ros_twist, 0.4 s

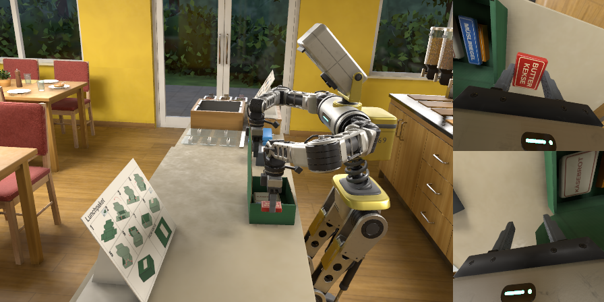R 351 -210 173, 0 0 -100, 1 100 0, 59. L 322 191 122, 0 1 -100, 6 100 1, 54. Base. Camera 511 1403 762, -2 -94 -34, -100 1 3

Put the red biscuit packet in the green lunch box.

right_twist: {linear: {x: 0.000, y: 0.000, z: 0.000}, angular: {x: 0.00, y: 0.00, z: 0.00}}
right_gripper: {position: 0.059}
left_twist: {linear: {x: -0.019, y: -0.234, z: 0.009}, angular: {x: -0.01, y: 0.00, z: 0.02}}
left_gripper: {position: 0.048}
cmd_vel: {linear: {x: 0.000, y: 0.000}, angular: {z: 0.000}}
